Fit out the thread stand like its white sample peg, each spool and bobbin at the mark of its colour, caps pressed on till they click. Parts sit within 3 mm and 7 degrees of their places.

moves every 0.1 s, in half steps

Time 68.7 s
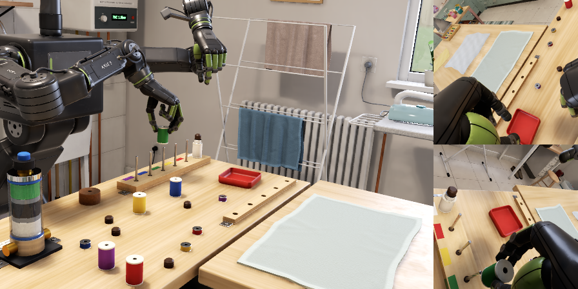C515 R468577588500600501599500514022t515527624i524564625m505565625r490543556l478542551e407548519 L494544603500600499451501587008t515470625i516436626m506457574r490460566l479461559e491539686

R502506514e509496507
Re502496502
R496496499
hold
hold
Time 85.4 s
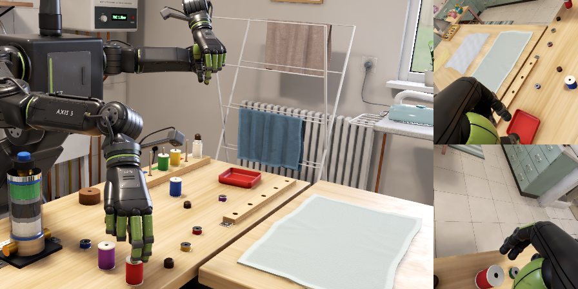C515 R471596450502600501532501405050t515514624i523579625m506579625r490540566l479539559e394550510 L494543603500600499451501587008t515470625i516436626m506457574r490460566l479461559e490539686

R496514501 L519490507
R496522501t500505500i500496500m500495500 L537486512
R497524504t500504500i500496500m500495500 L554488516
R497520504t500504500i500496500m500496500 L562494518
R499512504t500504500i500496500m500496500 L562500518
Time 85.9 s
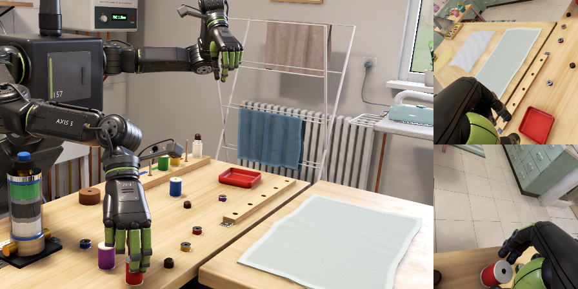C515 R471602450502600501532501405035t515521624i523572625m506571625r490540566l479539559e394553510 L507542606500600499451501587008t515470625i516436626m506457574r490460566l479461559e490539687

R500504502t500504500i500496500m500496500 L552506514
R498500502t500504500i500496500m500496500 L537508512
Rt500504500i500496500m500496500 L521506507
Rt500504500i500496500m501496500 L508502503
Rt500499500i500496500m501500500 L500500502500500498500
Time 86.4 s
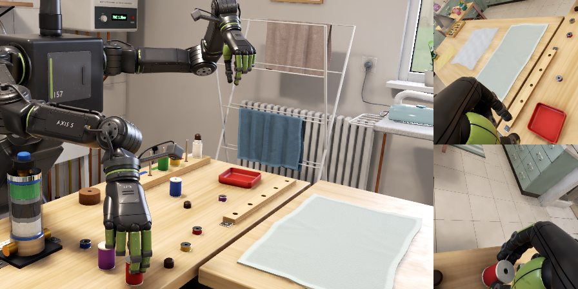C515 R471603450502600501532501405026t515525625i523566625m506567626r490540566l479539559e394554510 L515543608500600499451501587008t515470625i516436626m506457574r490460566l479461559e490540688

Rm500501500
Rt500503499i500501500m500499499
Rt501511498i500499500m500495499r500500499l500500499
R499490506500498500500t501515497i500496499m500493498r500500497l500500497
R498474512500492500500i499495499m499493498
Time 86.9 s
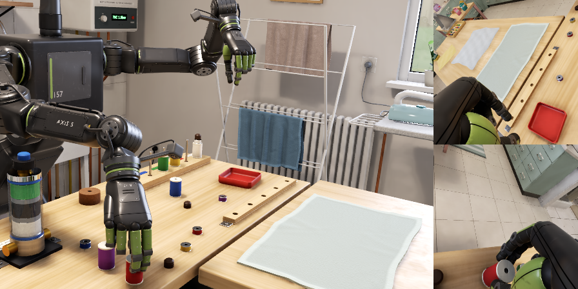C515 R471602451502600501533501406023t516528624i524566625m507567626r490540564l479539557e394553510 L515544608501600499451501587008t515470625i516436626m506457574r490460566l479461559e490540688

R500462528500486500500i499494498m499491497r500500497e474486486
R500460551500480500500r500500497l501501498e467484479
R503464575500478500500t500512497l501501498
R504466592500478500500t500514496i499494499m500491497r500500497l501501498
R505468598500478500500t501516495i499493498l500500498
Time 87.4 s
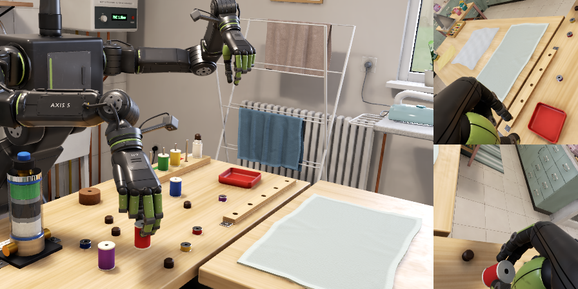C515 R472593466502600501548500412023t515527624i523565625m506566625r490540560l479540555e384551505 L515543608501600499451501587008t515470625i516436626m506457574r490460566l479461559e490540688

R507470600502476500500t501517495m500490496r500501497l500500498
R507472602502476500500l500500498
R506474604502478500500r500501498l500501498e498490498
R506476604500478500500
R506476604500476500500
